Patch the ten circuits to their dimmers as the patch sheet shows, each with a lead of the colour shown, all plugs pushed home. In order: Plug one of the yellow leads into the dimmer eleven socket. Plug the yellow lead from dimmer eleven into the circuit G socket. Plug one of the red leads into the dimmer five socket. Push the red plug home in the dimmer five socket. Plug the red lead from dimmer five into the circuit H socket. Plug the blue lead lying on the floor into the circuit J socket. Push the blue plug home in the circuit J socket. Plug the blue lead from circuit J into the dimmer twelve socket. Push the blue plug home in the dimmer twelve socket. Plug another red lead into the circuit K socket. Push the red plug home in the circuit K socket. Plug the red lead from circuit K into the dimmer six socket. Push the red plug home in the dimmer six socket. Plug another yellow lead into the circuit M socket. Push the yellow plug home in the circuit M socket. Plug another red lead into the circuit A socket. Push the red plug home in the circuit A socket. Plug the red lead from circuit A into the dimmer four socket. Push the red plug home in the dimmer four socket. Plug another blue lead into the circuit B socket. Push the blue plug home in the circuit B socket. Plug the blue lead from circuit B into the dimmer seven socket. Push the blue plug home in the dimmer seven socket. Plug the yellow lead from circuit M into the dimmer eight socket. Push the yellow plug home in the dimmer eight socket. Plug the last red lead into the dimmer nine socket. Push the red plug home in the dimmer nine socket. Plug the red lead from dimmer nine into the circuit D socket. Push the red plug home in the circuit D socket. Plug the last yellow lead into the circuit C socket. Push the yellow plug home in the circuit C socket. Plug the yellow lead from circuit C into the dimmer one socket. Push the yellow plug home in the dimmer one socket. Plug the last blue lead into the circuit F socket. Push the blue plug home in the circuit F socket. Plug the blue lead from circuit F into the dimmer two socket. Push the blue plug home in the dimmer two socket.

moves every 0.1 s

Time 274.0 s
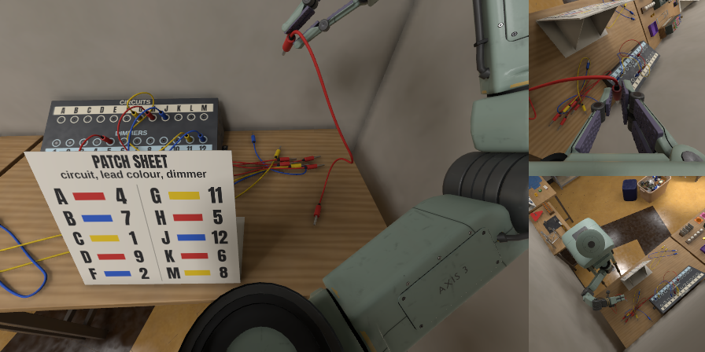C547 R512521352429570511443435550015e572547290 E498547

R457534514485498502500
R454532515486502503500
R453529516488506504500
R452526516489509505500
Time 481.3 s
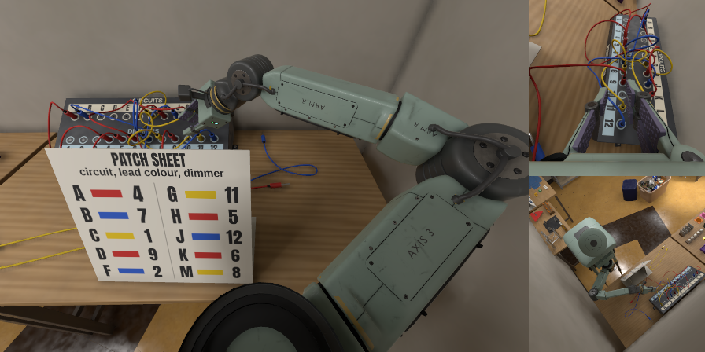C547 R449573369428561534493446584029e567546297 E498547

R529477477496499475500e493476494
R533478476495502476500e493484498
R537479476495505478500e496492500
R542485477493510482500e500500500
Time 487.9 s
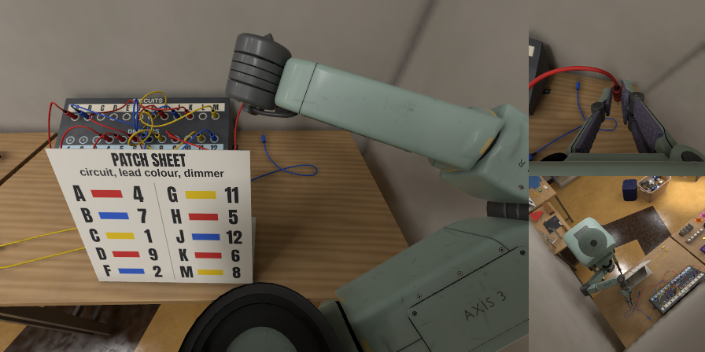C547 R515551367530547583592463488015e576541277 E498547

R509461510512508507500
R508464509
R506472507502501501500
R504480505
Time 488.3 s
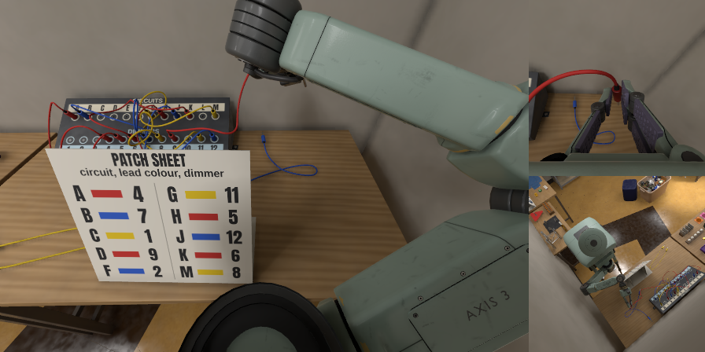C547 R518536370533542585593469480015e574538277 E498547

R503486503
R502493502
R501497501
hold
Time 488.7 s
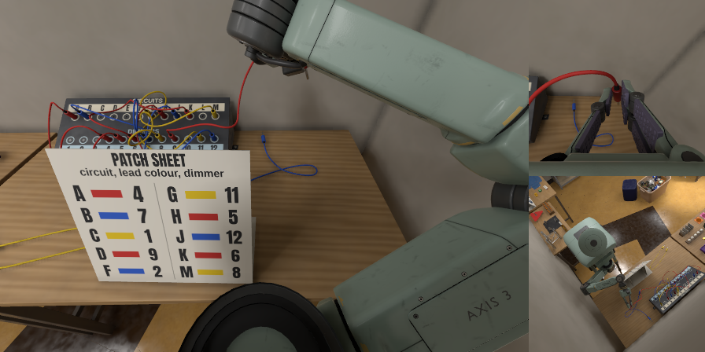C547 R519533371533542585593469480015e574537277 E498547

hold
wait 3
B498503500
B493509499
B486518498
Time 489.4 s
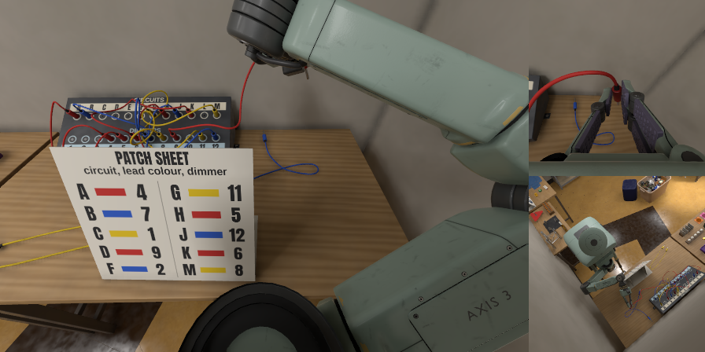C547 R519533371533542585593469480015e574537277 E498547

B480527498
B477532498
B476533497
B477532497
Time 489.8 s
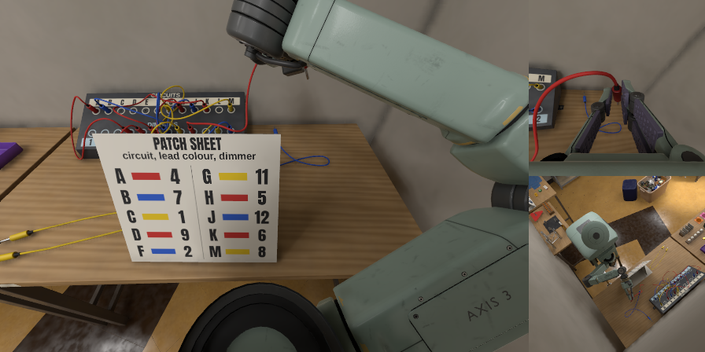C547 R519533371533542585593469480015e575537278 E498547

B480527498
B485520498
B492511499
hold
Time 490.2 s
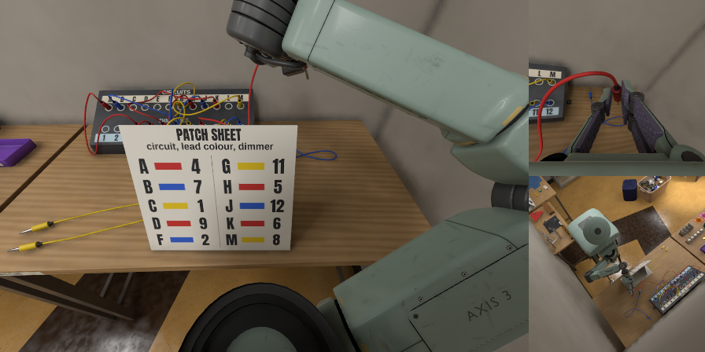C547 R519533371533542585593469480015e574537277 E498547

B501501500
B501504500
B500508500
B499511500
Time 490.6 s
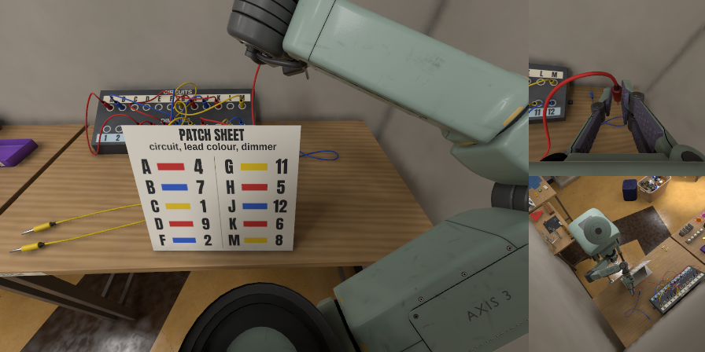C547 R519533371533542585593469480015e574537277 E498547

B499514500
B500516500
B500518500
B500521500
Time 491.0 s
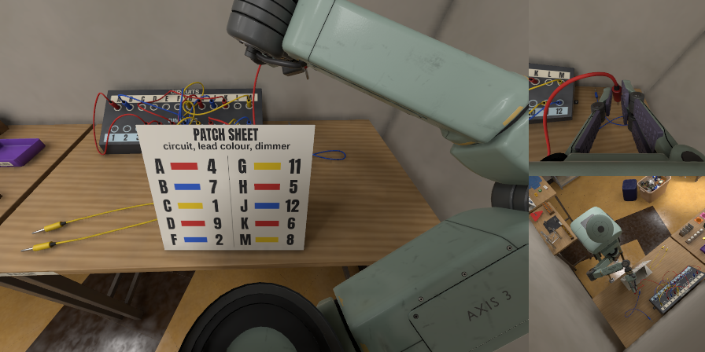C547 R519533371533542585593469480015e575537277 E498547

B500524500
B500526500
B499528500
B499529500
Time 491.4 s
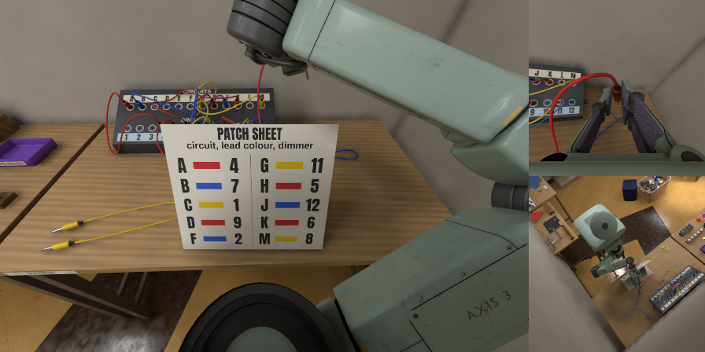C547 R519533371533542585593469480015e575537277 E498547

B500531500
B500534500
B500535500
B500537500
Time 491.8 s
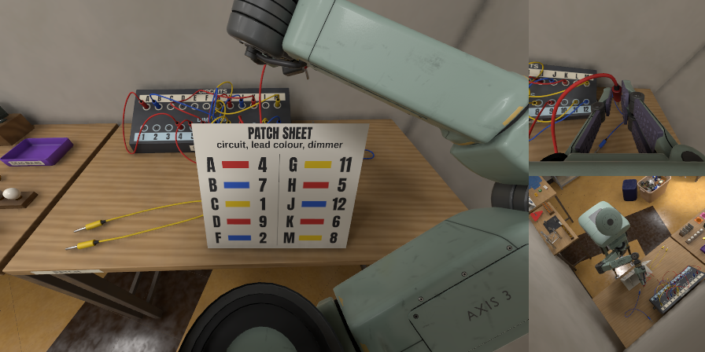C547 R519533371533542585593469480015e574537277 E498547

B500538500
B499539500
B499540500
B500543500
